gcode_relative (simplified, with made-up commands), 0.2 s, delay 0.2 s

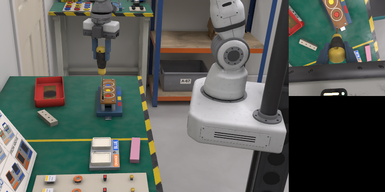R 486 85 233, 0 0 -100, -100 7 0, 31. Base. Camera 135 1241 691, 15 -88 -45, -98 -19 4

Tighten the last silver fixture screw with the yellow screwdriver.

G91 G1 X0.0 Y0.1 Z-5.7 A0.1 B0.0 C2.7 S0.5
